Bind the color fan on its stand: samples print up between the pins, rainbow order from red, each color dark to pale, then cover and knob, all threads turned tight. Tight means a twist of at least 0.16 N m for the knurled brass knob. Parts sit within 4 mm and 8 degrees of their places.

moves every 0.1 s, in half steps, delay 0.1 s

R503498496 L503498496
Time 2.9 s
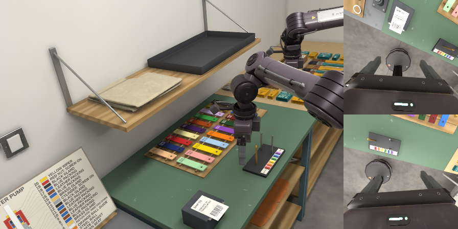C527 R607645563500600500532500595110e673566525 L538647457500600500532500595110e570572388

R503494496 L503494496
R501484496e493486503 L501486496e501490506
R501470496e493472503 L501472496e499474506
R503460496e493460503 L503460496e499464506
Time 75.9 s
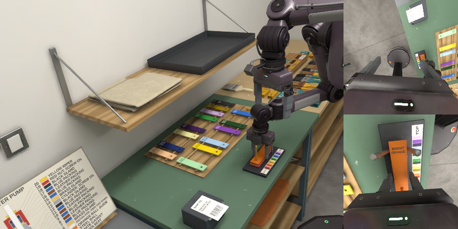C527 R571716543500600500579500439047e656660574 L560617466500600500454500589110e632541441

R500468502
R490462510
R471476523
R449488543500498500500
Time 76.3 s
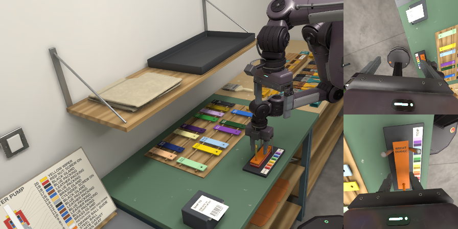C527 R568711545500600500579500439047e655660574 L561617466500600500454500589110e632541441

R427492567500494500500
R427494587500480500500
R444496605500464500500e450508465
R458498616502452502500e453506472
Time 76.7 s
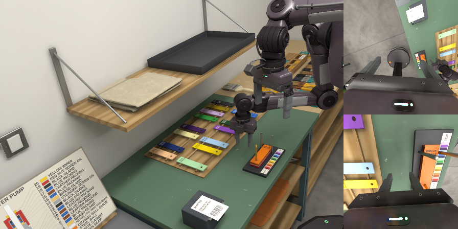C527 R554710561501600500585499448047e645663566 L560617466500600500454500589110e632541441

R464498617502448502500
R466498620502446500500
R466496620502446500500
R464498619500446500500
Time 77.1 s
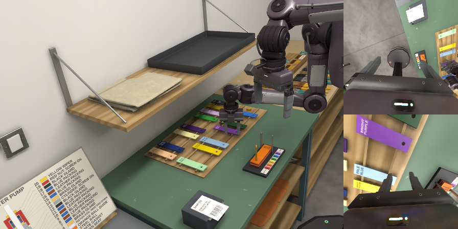C527 R545710587500600500599500485047e633664562 L561617466500600500454500589110e632541441

R464498619500444500500
R466496620502444502500
R466496618502446502500
R466496618502446500500
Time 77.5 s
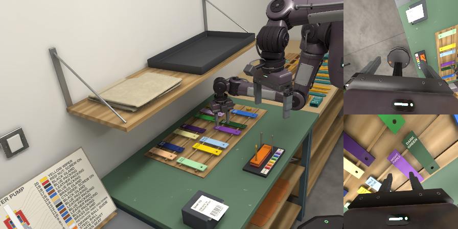C527 R537710614500600499596500527047e617662570 L560617466500600500454500589110e632541441

R466496620502446500500
R466496618502446502500
R466496616502448502500
R472496600502454500500e451426600
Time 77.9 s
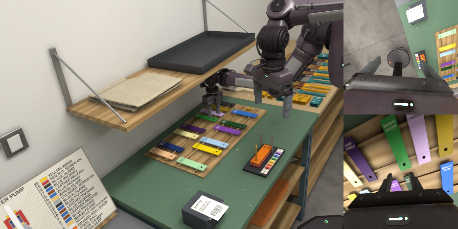C527 R529710640500600500577500563047e604654588 L560617466500600500454500589110e632541440

R481496576500464500500
R491496545500478500500
R498496518
hold
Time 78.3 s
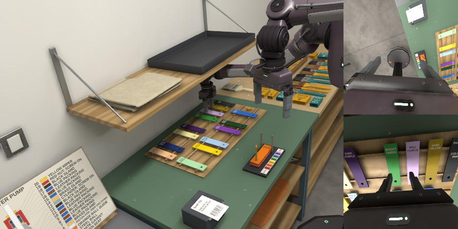C527 R524710655500600499561500579047e595640605 L560617466500600500454500589110e632541440

hold
hold
hold
hold
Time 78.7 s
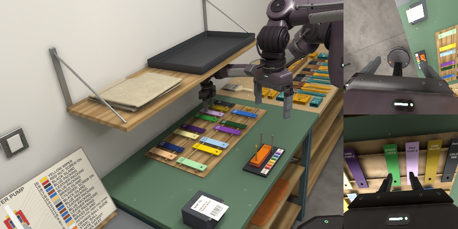C527 R524710655500600500561500579047e595640605 L560617466500600500454500589110e632541440

R505498497
hold
hold
hold
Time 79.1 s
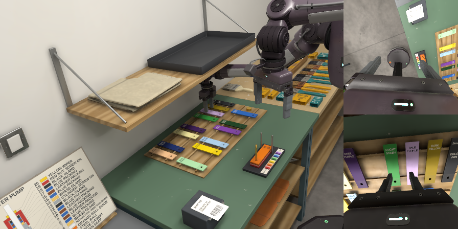C527 R524710655500600500561500579047e595640605 L560617466500600500454500589110e632541440

B501501500
B505502500
B511505500
B518508500
B524512500
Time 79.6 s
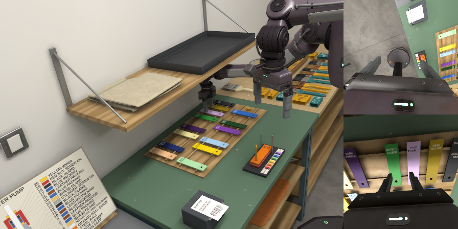C527 R523710653500600500561500579047e594640603 L560616465500600500454500589110e631541438

B529514500
B534516501
B538518501
B541520500
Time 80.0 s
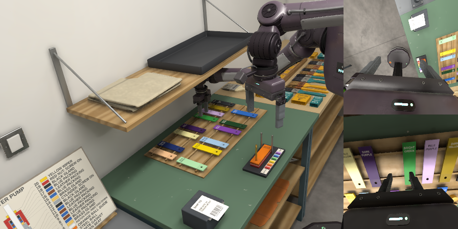C527 R514710642500600500561500579047e585640592 L551617453500600500454500589110e622542427

B544521500
B547522500
B549523501
B550524501
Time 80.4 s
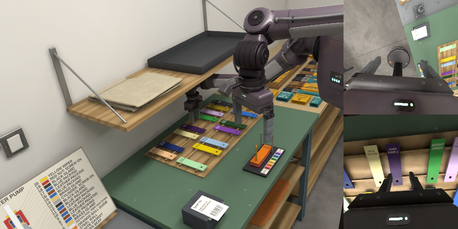C527 R501710625500600500561500579047e572640575 L538617436500600500454500589110e610541410

B551525500
B551524500
B550524500
B548523501
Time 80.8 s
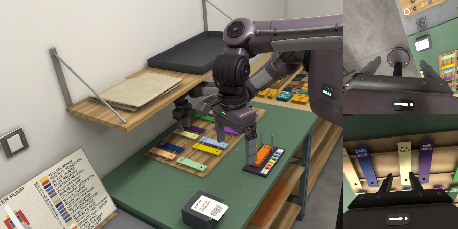C527 R486710604500600500561500579047e557640555 L523617415500600500454500589110e595541390

B546522501
B543520501
B539519500
B535517500
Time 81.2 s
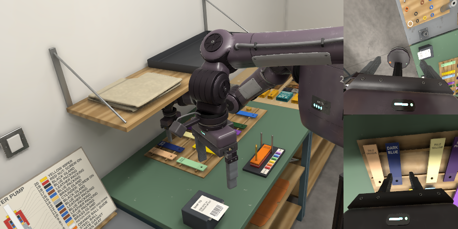C527 R472710586500600500561500580047e543640536 L509617397500600500454500589110e581541372

B530514500
B525512500
B520509500
B514507500
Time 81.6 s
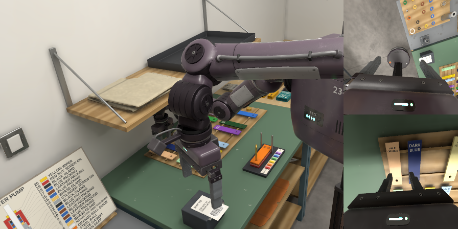C527 R463710573500600500561500580047e534640524 L500617385500600500454500589110e572541360

B508504500
hold
hold
hold
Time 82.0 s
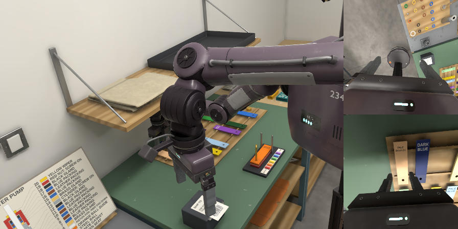C527 R460710570500600500561500580047e532640521 L497617381500600500454500589110e569541356

hold
hold
hold
hold
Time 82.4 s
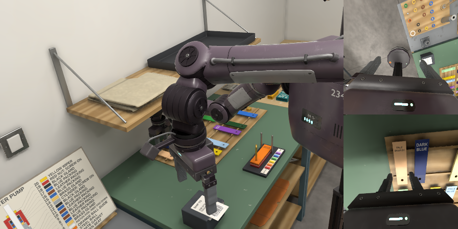C527 R460710570500600500561500580047e532640521 L497617382500600500454500589110e569541356

hold
hold
R505520503
R507542506
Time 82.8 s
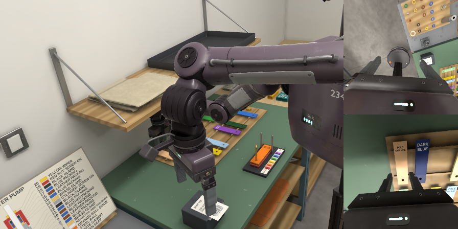C527 R460710570500600500561500580047e532640520 L497617381500600500454500589110e569541356

R505548503
R504540503
R504522501
hold
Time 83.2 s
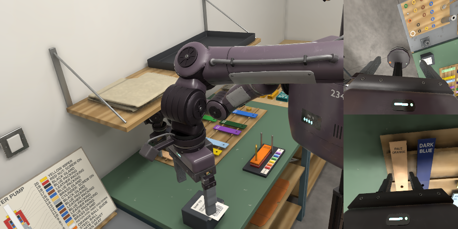C527 R461720571501600500561500580047e530637523 L497617381500600500454500589110e569541356

R505496497
hold
hold
hold
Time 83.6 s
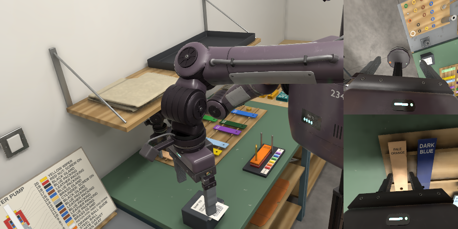C527 R461721571500600500561500580047e529636523 L497617381500600500454500589110e569541356

R503496496
R503494495
hold
hold
hold
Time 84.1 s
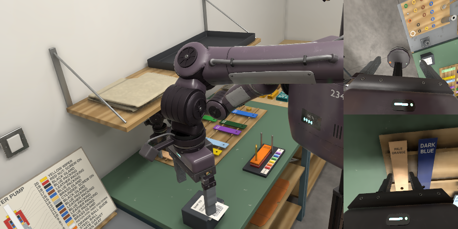C527 R460721571500600500560500580047e530637523 L497617381500600500454500589110e569541356

R504496499500502500460
R504496499500502500460
R505496497500500502460
R505496497
